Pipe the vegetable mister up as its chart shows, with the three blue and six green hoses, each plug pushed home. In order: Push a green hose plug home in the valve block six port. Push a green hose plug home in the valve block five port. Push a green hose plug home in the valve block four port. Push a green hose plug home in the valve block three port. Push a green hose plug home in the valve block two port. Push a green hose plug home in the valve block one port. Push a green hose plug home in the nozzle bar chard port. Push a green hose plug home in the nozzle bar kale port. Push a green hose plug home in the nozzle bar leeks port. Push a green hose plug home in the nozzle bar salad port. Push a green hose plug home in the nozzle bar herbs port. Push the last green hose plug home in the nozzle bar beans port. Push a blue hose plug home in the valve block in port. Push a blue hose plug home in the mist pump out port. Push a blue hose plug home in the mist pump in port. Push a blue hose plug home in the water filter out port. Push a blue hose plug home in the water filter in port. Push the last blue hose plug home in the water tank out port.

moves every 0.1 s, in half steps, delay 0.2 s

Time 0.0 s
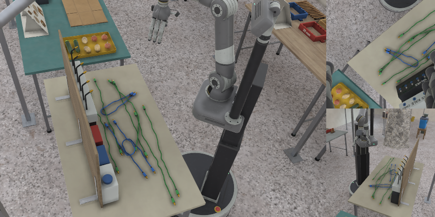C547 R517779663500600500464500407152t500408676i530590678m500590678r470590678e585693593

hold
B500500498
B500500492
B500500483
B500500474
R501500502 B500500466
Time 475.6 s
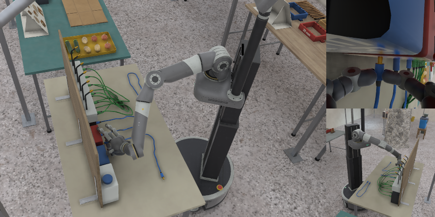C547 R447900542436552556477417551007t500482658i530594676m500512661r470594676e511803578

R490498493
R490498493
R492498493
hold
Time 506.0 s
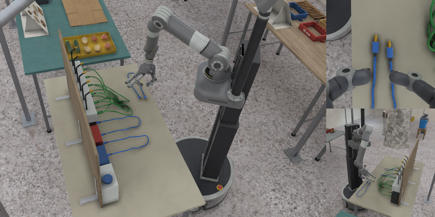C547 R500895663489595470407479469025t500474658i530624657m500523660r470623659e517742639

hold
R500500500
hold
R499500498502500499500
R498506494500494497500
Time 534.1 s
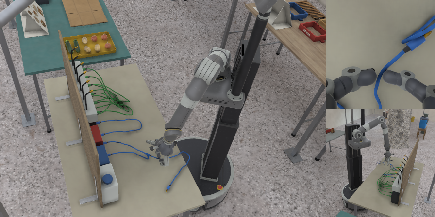C547 R526901516482598498463495593007t500482658i530625657m500512661r470624658e567739529

Rm500494499
Rt500504500m500494499
Rt500505500
Rt500505499m500498498
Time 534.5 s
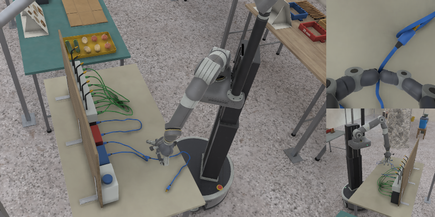C547 R526901516482598498463495593000t500486658i530625657m500508661r470624658e567739529

Rt500506496i500499501m500488493r500499500
Rt500513491i500495504m500477484r500497503
R503500500t500519486i500492507m500467474r500494505
R510500500t500520485i500493506m500468473r500493506
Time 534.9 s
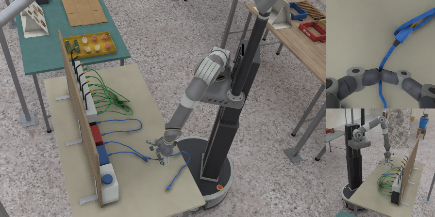C547 R526901516482598498463495593000t500487659i530624657m500508662r470621660e567739529

R519500498i500492506m500467473r500492506
R530502497i500492506r500492505
R539504495500502500500i500492505r500495503
R544504494t500521484i500492505r500499501
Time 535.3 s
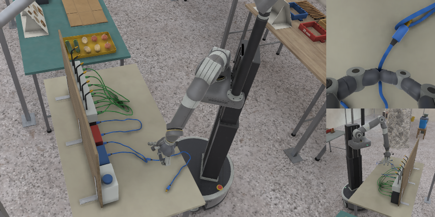C547 R529901516482598498463495593000t500487659i530614666m500507662r470612668e568739529

R545504496i500493505
R544504499i500492505
R546506498i500496502
R543506497i500501499
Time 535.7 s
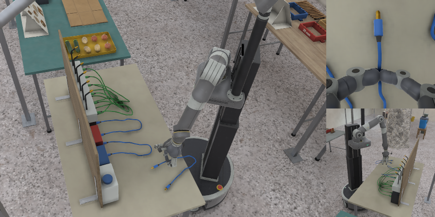C547 R539902515482598498464495593000t500487660i530606671m500507662r470606672e573738527

R539506498i500500499r500501499
R527506499i500497501
R517504499
R507500500500502500500i500494503
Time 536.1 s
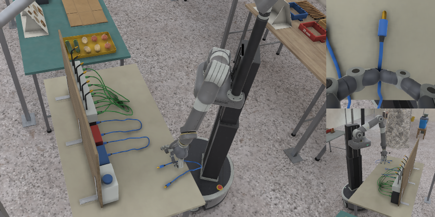C547 R548903514482598498464495593000t500487660i530603673m500507662r470606672e578739526

Ri500494503
R500500500500500500500
hold
hold
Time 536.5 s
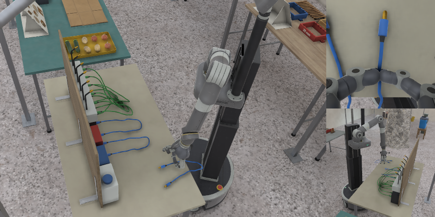C547 R549904514482598499464495593000t500487660i530596676m500507662r470603673e579739525

hold
hold
R492500499
R482504499
R466508498500502500500
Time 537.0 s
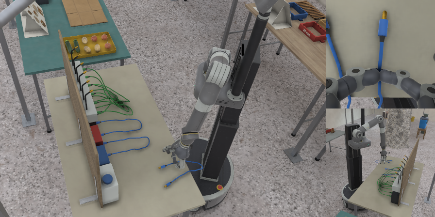C547 R549904514482598499464495593000t500487660i530595676m500507662r470603673e579739525

R455510497500504500500
R452512496500504500500
R452516496500504500500
R456518496
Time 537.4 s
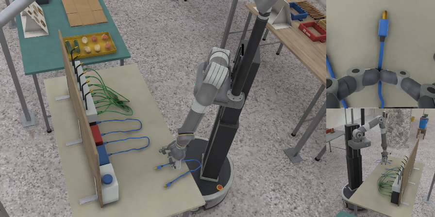C547 R542905514482598499466495594000t500487660i530595676m500507662r470603673e576741525

R460522498500502500500
R468522497
R473520498498502501500
R480514497498502501500
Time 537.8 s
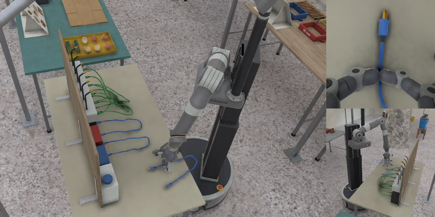C547 R533910513482598500468494594000t500487660i530595676m500507662r470603673e572747524

R489510499m500468473r500503498
R496508498t500513489i500508496m500478482r500507495
Rt500499496i500517491m500499493r500513491
Rt500488499i500528482m500515497r500517487
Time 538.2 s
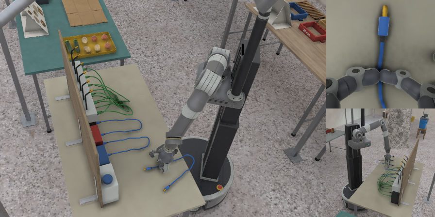C547 R528913513482598501470494595000t500487660i530595676m500507662r470605672e571751522

Rt500486500i500521485m500518498r500515488
Rt500487501i500513489r500509492
R500498500t500494500i500505496m500507501r500505495
Ri500505496m500501501r500505496
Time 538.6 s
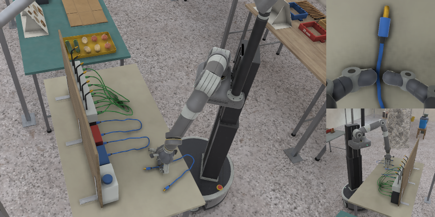C547 R528914513482598500469494595014t500479658i530620661m500517659r470620661e569751523

Rr500503497
Rt500501500i500501499r500504496
Ri500501499r500502498
Rr500501499
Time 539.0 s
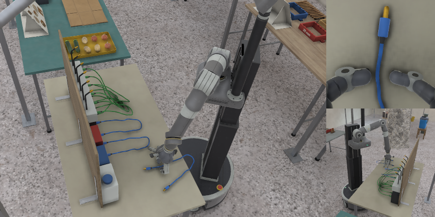C547 R528913513482598500469495595027t500473657i530624658m500524660r470623658e568751523

Ri500502498
hold
R500498500
R500490500
R500482500
R499468498500500503500i500503497
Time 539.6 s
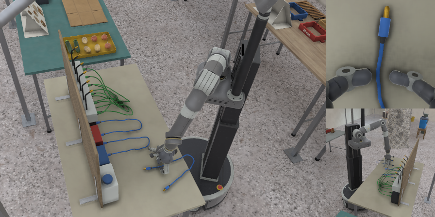C547 R528913512482598499469495595026t500474658i530623659m500524660r470624657e568751523

R493460498500500507500
R482460493500500513500
R475468487499500521500
R469476483499498526500
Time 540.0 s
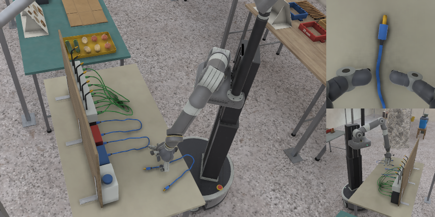C547 R527906512478598499469494595026t500474658i530623659m500524660r470624657e573746524

R469482483499498528500
R476486488500498523500
R485492494499498516500
R492496496
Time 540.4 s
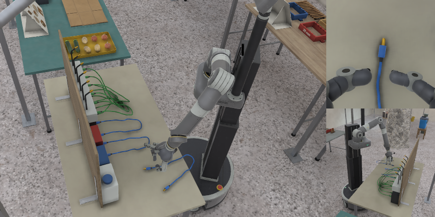C547 R519900508460591498469489594026t500474658i530622659m500524660r470624657e586747520

hold
hold
hold
R494510502500502500500
R487522503500506500500
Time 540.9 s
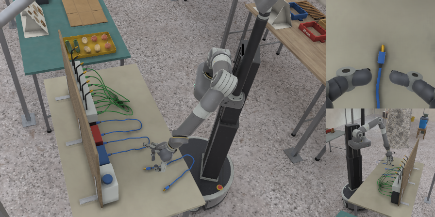C547 R518900507457590497469488594026t500474658i530622659m500524660r470624657e587747520

R478536501500508500500
R476544501500510500500
R478542501500508500500
R486536501500506500500
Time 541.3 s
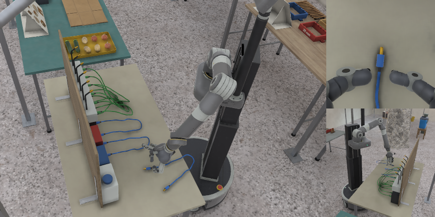C547 R515904508457590499473488596026t500474658i530622659m500524660r470624657e587752518

R492528503
R498522501
R498514501
R498510501
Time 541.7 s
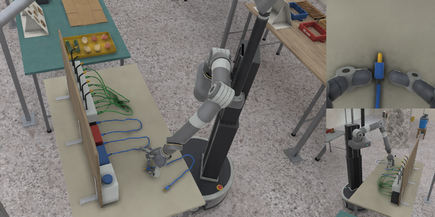C547 R512913508457590501478488597026t500474658i530622659m500524660r470624657e586762515

Rt500499502
R500508503t500503502i500502498m500495500
hold
Rm500495500
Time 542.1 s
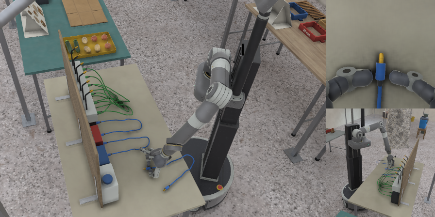C547 R512914508457590501477489597024t500476656i530622659m500524660r470624657e584763516

Rt500502502i500503497m500495500
Rm500495500
Rt500502502m500495500
Rt500502502m500495500
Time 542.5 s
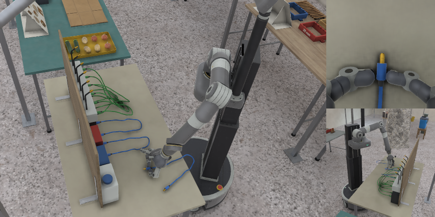C547 R512914507457590500477489597016t500479656i530621660m500518660r470624657e584763516

Rt500503502m500495500
Rt500501500i500503497m500495497
Rt500508496i500500499m500484490r500494505
Rt500515491i500497503m500474481r500493506
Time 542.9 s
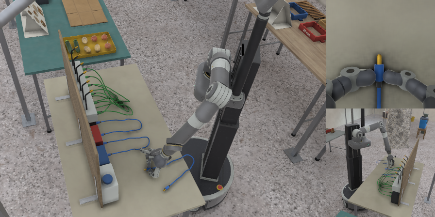C547 R512914507457590500477489597009t500481657i530621660m500513661r470624657e584762516

Rt500517490i500494504m500473480r500492506
Rt500518490i500494504m500471480r500492506
Ri500493505r500492506
Rt500518490i500492505r500492505
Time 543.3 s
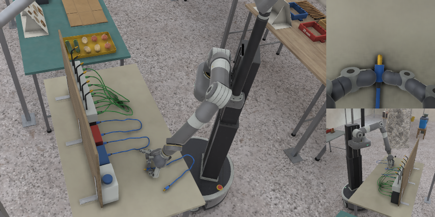C547 R512914507457590500477489597007t500481656i530616664m500512659r470618662e584763516

Ri500492505m500471479r500492505
Ri500493504r500492505
Ri500493504r500492505
hold
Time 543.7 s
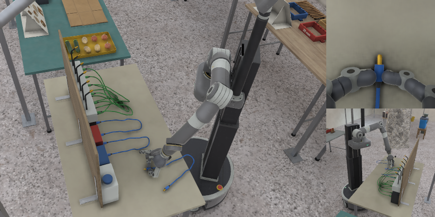C547 R512914508457590501478488597007t500481657i530606671m500512660r470613666e585763515

Ri500495502r500492505
hold
Ri500497501r500492505
R501504502i500496501
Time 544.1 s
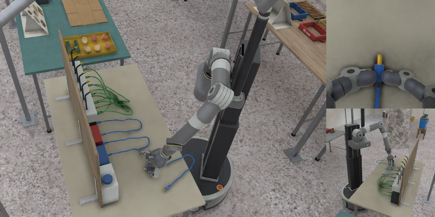C547 R512914508457590501478488597007t500481657i530599674m500511660r470612666e586764515

R501492502
R498476501498498504500t500519489i500498501r500492505
R494458499497498510500t500519488r500492505
R483450501500496513500t500516490i500499501m500476483r500492504
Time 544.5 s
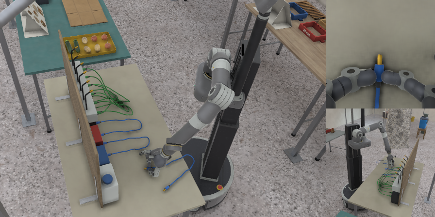C547 R512913508457590502477487597006t500481657i530594676m500511660r470609668e587763515

R463448501508492517500t500513493i500496502m500480488r500491504
R463458501509492516500t500509495i500496502m500485492r500491504
R483478498i500498501m500485491
Ri500501500m500486491
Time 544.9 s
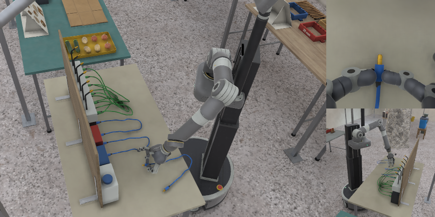C547 R507903509448586501475483595006t500482657i530593677m500511660r470598674e593759515

Ri500502499m500487492r500499501
Ri500502499r500501500
hold
hold
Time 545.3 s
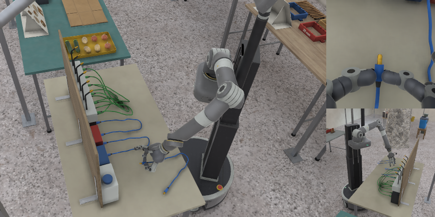C547 R505900508446584502474481595007t500481658i530592677m500511660r470593677e597760515

hold
hold
R500500500
hold
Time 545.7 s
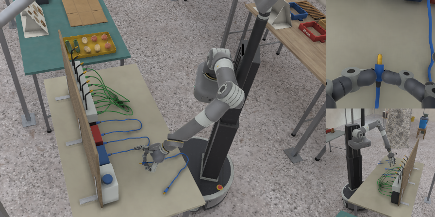C547 R505900508446584502474481595007t500481658i530593677m500511660r470594677e597760515

hold
hold
hold
hold
hold
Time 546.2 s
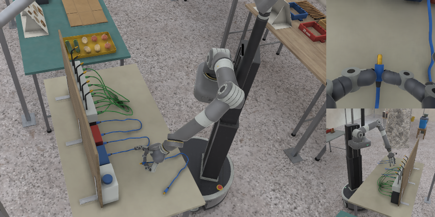C547 R505900508446584502474481595007t500481658i530593677m500512660r470594677e597760515

hold
hold
hold
hold
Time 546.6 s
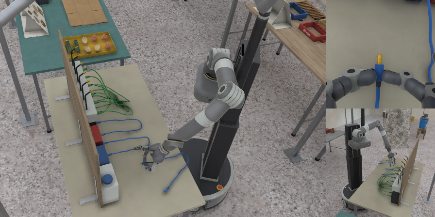C547 R505900508446584502474481595007t500481658i530593677m500512661r470594677e597760515

R463494501510494510500e528542491
R428490502519488518500e519560488
R411488502525484523500e509570488
R393486501529480528500i500501499e509586488
R382486500540480530500t500510494m500485492
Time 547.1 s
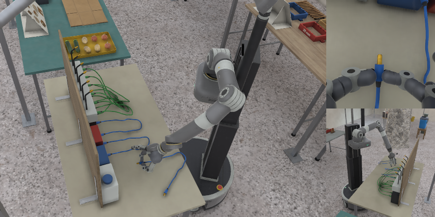C547 R498900508441581505471474592007t500481657i530593677m500512661r470594677e600766514

R386488496546484528500
R406492492547492522500t500512492m500482489r500501499
R443502491540502512500t500514491m500479487
R462506494536506508500t500516490m500476484e466560506
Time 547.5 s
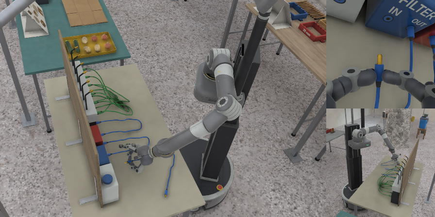C547 R480898508430569517469449580007t500481657i530594676m500512661r470594677e599779512

R464508495536506508500t500517489m500474482
R461508492533506507500t500519487m500471479
R465508494530506507500
R475504497524504505500t500516489i500498501m500475483r500498501
